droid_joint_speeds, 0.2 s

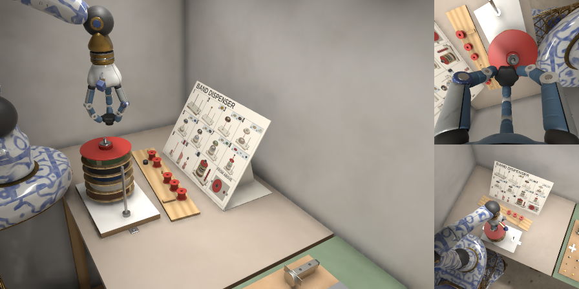R joints 36 -10 14 124 3 66 -150, 331 -96 271, 0 0 -100, -61 79 0, 38, tips 0 -27 147, 24 14 146, -22 13 146. Torso joints 583. Base. Camera 64 -1044 676, 49 74 -46, 84 -54 4

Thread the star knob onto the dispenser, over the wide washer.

[-0.08, -0.20, 0.00, 0.09, 0.03, 0.08, -0.22, 0.84, 0.000, 0.000, 0.000, 0.000, 0.000, 0.000, 0.000, 0.000, 0.000, 0.000, 0.000, 0.000, 0.00]
